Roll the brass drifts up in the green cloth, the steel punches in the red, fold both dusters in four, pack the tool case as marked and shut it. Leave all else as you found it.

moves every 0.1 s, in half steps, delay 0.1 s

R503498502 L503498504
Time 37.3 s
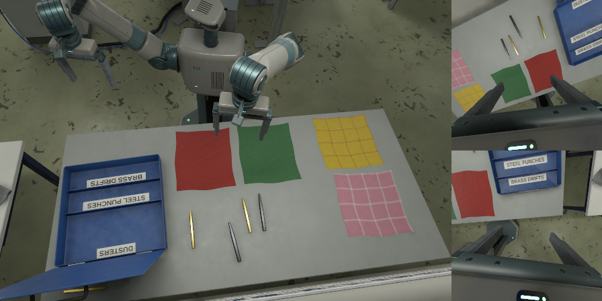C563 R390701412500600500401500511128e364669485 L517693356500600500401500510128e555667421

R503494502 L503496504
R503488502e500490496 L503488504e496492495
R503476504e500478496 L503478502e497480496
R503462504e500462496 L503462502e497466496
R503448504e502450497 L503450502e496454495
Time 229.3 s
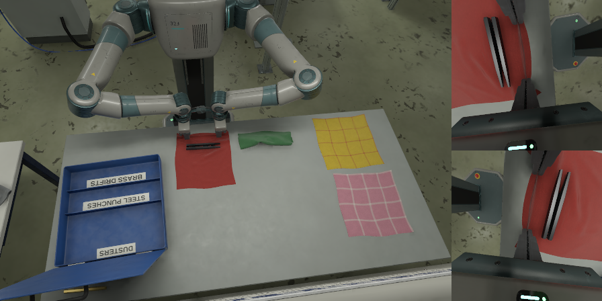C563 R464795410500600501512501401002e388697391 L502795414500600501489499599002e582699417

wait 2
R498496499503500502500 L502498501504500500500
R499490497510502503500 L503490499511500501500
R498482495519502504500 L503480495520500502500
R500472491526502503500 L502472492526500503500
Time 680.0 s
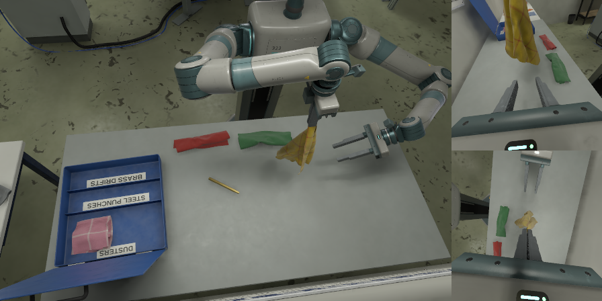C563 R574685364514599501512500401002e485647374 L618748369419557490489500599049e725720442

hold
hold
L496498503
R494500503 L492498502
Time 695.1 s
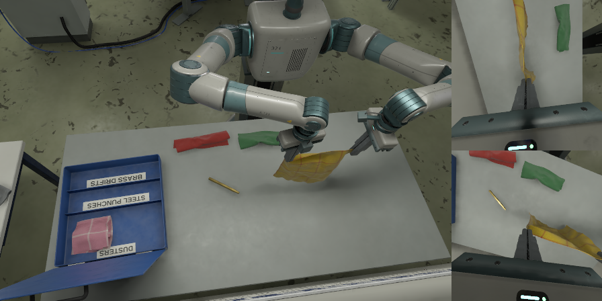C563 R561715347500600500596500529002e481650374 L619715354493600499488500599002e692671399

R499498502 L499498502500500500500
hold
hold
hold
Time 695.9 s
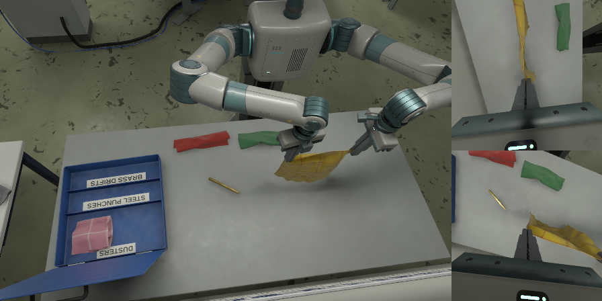C563 R561715347500600500596500529002e480650374 L619715354493600499488500599002e692671399

hold
hold
hold
hold
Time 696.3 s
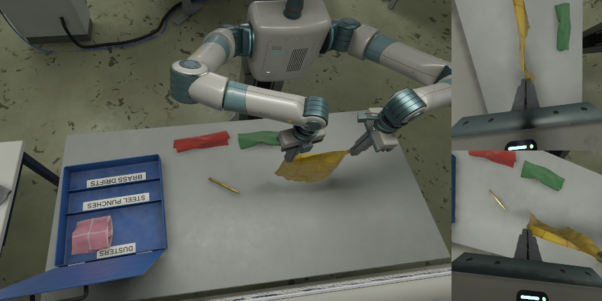C563 R561715347500600500596500529002e480650374 L619715354493600499488500599002e692671399

hold
hold
hold
hold
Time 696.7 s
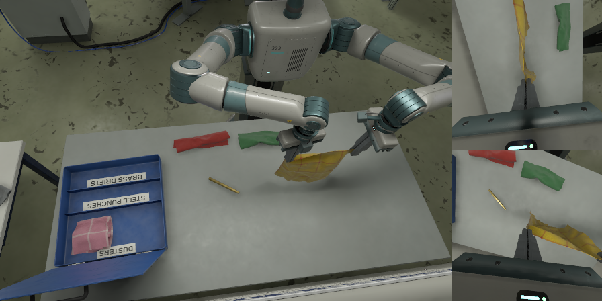C563 R561715347500600500596500529002e480650374 L619715354493600499488500599002e692671399

hold
R505498512498502499500 L500498496500508500500
R513500521496502500500 L504498489500518500500
R524500534492504498500 L508500477499530497500e488506489
R533500544489504499500 L512500470499538497500e484504487
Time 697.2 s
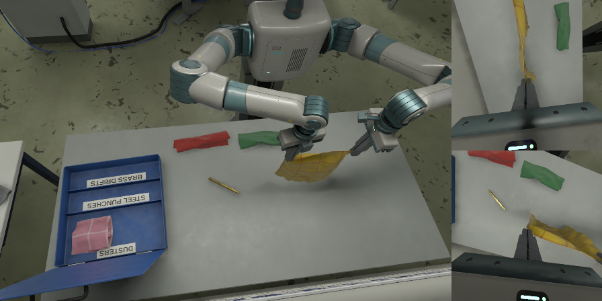C563 R562715348500600499596500528002e481650374 L619715353493600499492500600002e692672398

R539500549488504498500 L513502464498546495500e483490490
R540500555488504498500e527472508 L514502462498548495500e482484492
R540500555488504498500 L515502460496550495500e482482492
R540500555488506498500 L515500460497550496500e480496487
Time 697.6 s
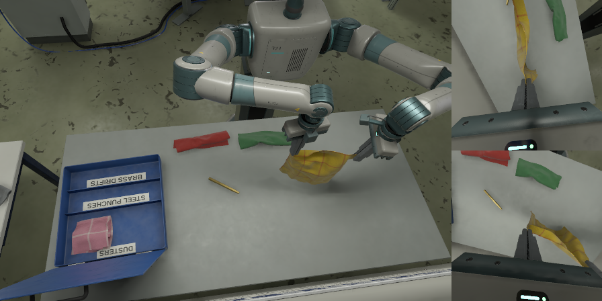C563 R568716355501600493596501527002e484645375 L621716347495600501515500599002e689670397

R540500555488506498500 L516500459497550496500e479504484
R541500553488506498500 L516502459498550495500e479506484
R542502551488504498500 L516504459498550495500e477496485
R545502550488504498500 L513504459497550496500e480486491
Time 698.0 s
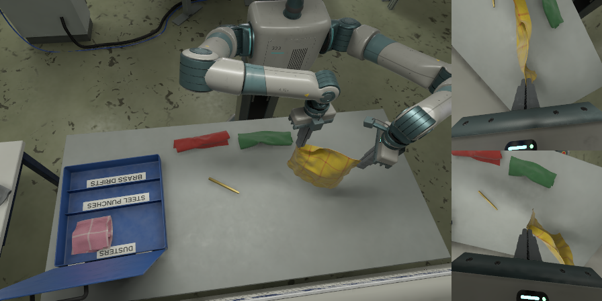C563 R575716363501599486597502524002e490640377 L624716341497600501540500591002e686670395

R548504550488504498500 L511504465497550496500e480488491
R554504546489506496500 L509504471497548498500
R562506541489506496500 L508506477497546498500
R567508535489506496500 L506506481498544499500
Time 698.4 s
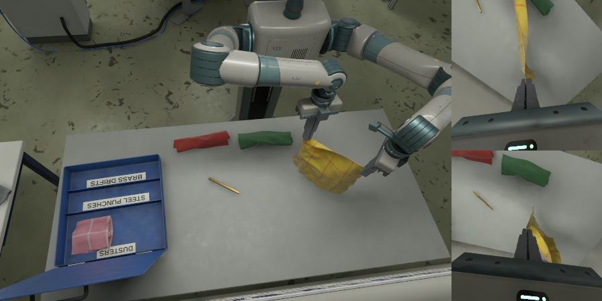C563 R582717370502598479598502521002e498636378 L625717335499600500563500578002e684669394

R571510533489504496500 L504508484498544499500
R572510531489504496500e585484508 L504508484500542500500
R573510529487504495500 L503508486500542500500
R573510529487506495500 L502508488500542500500
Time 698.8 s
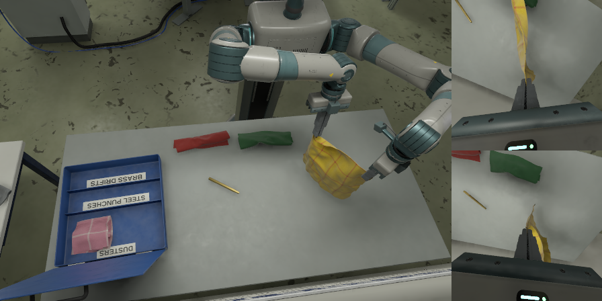C563 R593718374503596473598502519002e511634380 L627719332499600500579501562002e683670393

R573510529487506495500 L502508488498542499500
R573510529489506496500 L501510487498542499500
R574508528489506496500e590492523 L501510487498542499500
R571510528488506498500 L500510488500542500500
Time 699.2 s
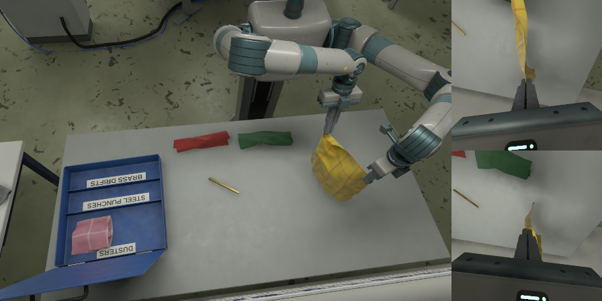C563 R605720378504594467599501516002e524632382 L627720330499600500590501543002e682672392

R569512527488506498500 L499510490500544500500
R565514527489504496500 L496510491500544500500
R549520523490504494500 L491518488498536499500
R530526517 L484526487499528497500e482510488
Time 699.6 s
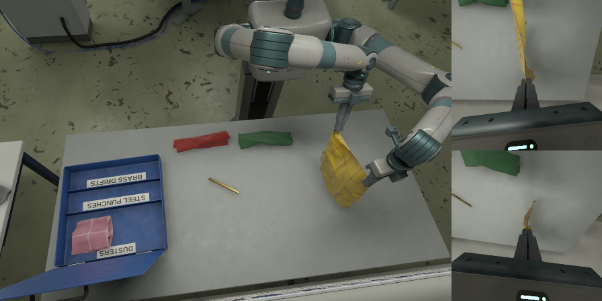C563 R616722382504592461599501513002e537631387 L627722328499600500598501522002e681674390

R506534510495502493500 L476534489500518496500
R487538507 L470538492501510494500
R474540501499500493500 L464540494
R465540501e480512482 L463540497500502496500
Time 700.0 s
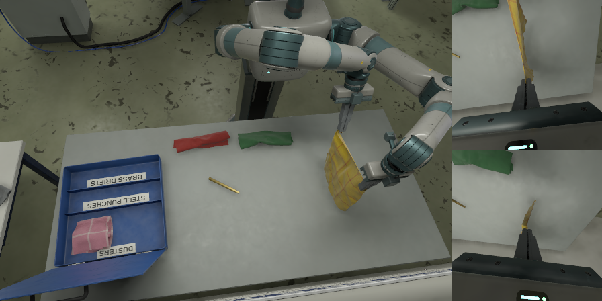C563 R617727383507591458599498512002e539633386 L624728326502600500599498512002e678676388

R462540499501500494500 L461540496500500496500
R460538498 L458538497498500495500
R457536499500502496500 L455536498501500494500
R454536497502502497500 L454534497
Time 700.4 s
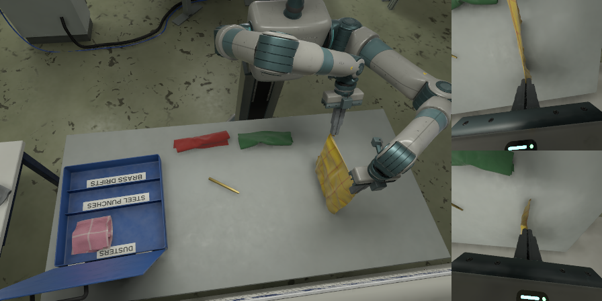C563 R612734383510590459599495512002e535634383 L619734325504600501599496512002e674679385

R451532498 L452532496501500494500
R449530497502500497500 L452530496
R449528497500500496500 L449528497498500495500
R449528497501500494500 L449528497498500495500
